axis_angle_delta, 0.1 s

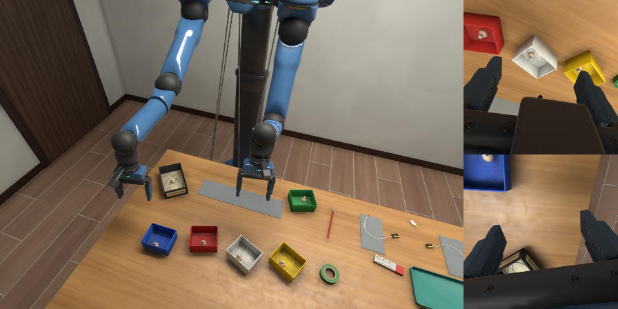R 743 -109 154, 15 2 -99, 36 -93 3, 93. L 586 280 197, 31 4 -95, -32 94 -6, 94. Camera 1126 418 909, -67 -28 -69, -41 91 3

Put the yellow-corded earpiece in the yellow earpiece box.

right position: 0.0 0.0 0.0; rotation: 0.38 -0.92 0.11 0.1
left position: 0.0 -0.3 0.0; rotation: -0.09 0.09 -0.99 0.5
